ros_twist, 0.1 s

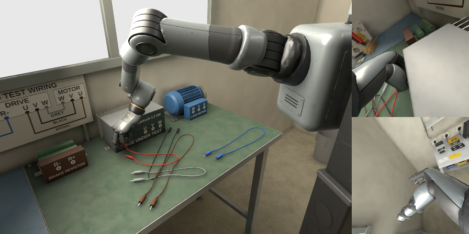R 451 -306 566, 76 52 -39, 42 -85 -32, 96, tips 17 -13 122, 29 106 123, 6 107 125, -18 107 121. L 335 633 55, 10 6 -99, 63 -78 2, 18, tips 17 -31 123, 25 -64 124, 6 -66 124, -13 -41 63. Base. Camera -475 517 566, 88 -11 -46, -14 -99 -3

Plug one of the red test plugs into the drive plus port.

right_twist: {linear: {x: 0.000, y: 0.000, z: 0.000}, angular: {x: 0.00, y: 0.00, z: 0.00}}
right_gripper: {position: 0.096}
right_thumb: {thumb_x: 0.000, thumb_y: 0.000, thumb_z: 0.000}
right_index: {index_x: 0.000, index_y: 0.000, index_z: 0.000}
right_middle: {middle_x: 0.000, middle_y: 0.000, middle_z: 0.000}
right_ring: {ring_x: 0.000, ring_y: 0.000, ring_z: 0.000}
left_twist: {linear: {x: -0.051, y: -0.026, z: -0.019}, angular: {x: 0.07, y: -0.04, z: 0.60}}
left_gripper: {position: 0.021}
left_thumb: {thumb_x: 0.000, thumb_y: 0.000, thumb_z: 0.000}
left_index: {index_x: 0.000, index_y: 0.000, index_z: 0.000}
left_middle: {middle_x: 0.000, middle_y: 0.011, middle_z: 0.010}
left_ring: {ring_x: 0.000, ring_y: 0.001, ring_z: 0.011}
cmd_vel: {linear: {x: 0.000, y: 0.000}, angular: {z: 0.00}}
